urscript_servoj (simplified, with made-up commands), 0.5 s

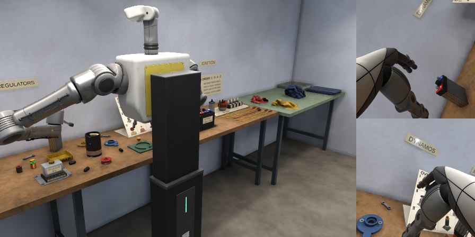R joints 29 51 -88 129 -44 -90 118, 491 -157 992, 63 12 -77, 77 -24 59, 72, tips 9 -10 133, 17 110 135, 7 47 80, -11 43 71. L joints 16 69 -52 120 -39 -35 78, 589 272 1041, 69 4 -72, -63 52 -58, 93, tips 10 4 134, 26 -106 135, 7 -106 135, -11 -44 71. Torso joints 849. Base. Camera -972 792 1538, 70 -65 -30, -68 -73 1
right: servoj([0.5076, 0.8927, -1.5274, 2.2450, -0.7750, -1.5737, 2.0522])
right: rq_move(77)
right: set_thumb([0.009, -0.010, 0.133])
right: set_index([0.017, 0.110, 0.135])
right: set_middle([0.007, 0.047, 0.080])
right: set_ring([-0.011, 0.043, 0.071])
left: servoj([0.2845, 1.1962, -0.9109, 2.0968, -0.6756, -0.6153, 1.3670])
left: rq_move(25)
left: set_thumb([0.010, 0.004, 0.134])
left: set_index([0.026, -0.106, 0.135])
left: set_middle([0.007, -0.106, 0.135])
left: set_ring([-0.011, -0.044, 0.071])
set_torso([0.849])
set_base([0.000, 0.000, 0.0000])

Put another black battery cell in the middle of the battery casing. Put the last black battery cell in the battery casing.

right: servoj([0.5079, 0.8930, -1.5273, 2.2446, -0.7747, -1.5728, 2.0526])
right: rq_move(78)
right: set_thumb([0.008, -0.010, 0.133])
right: set_index([0.017, 0.112, 0.134])
right: set_middle([0.007, 0.047, 0.081])
right: set_ring([-0.011, 0.043, 0.072])
left: set_index([0.025, -0.106, 0.135])
left: set_ring([-0.011, -0.043, 0.072])
set_base([0.003, 0.016, 0.0002])
